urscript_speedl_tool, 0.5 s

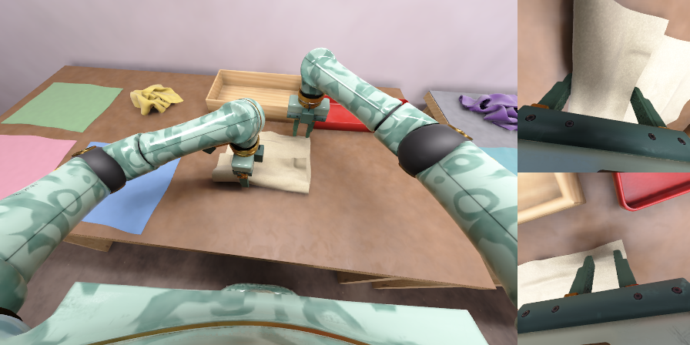R 141 446 441, 1 100 -1, 98 -1 -18, 31. L -32 458 304, 0 99 11, 13 -11 99, 85. Base. Camera 480, 0 84 54, 100 0 0

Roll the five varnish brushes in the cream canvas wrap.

speedl(in_tool([0.000, 0.000, 0.000, 0.00, 0.00, 0.00]), a=5) # right
rq_move(183) # right
speedl(in_tool([0.001, -0.011, -0.017, -0.37, 0.01, 0.00]), a=5) # left
rq_move(75) # left
set_base([0.000, 0.000, 0.000])
